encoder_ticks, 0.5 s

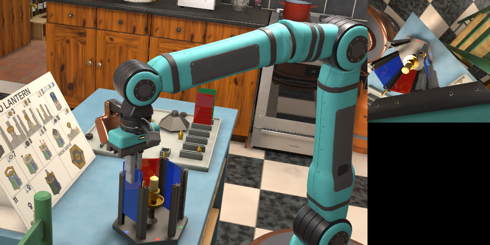R joints -15 4 98 0 78 71, 675 166 177, 0 0 -100, 83 55 0, 4. Camera 789 1118 731, -21 -89 -39, -98 19 8
1876,2094,3158,2048,2939,2861,4

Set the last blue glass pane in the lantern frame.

1876,2100,3194,2047,2896,2861,0
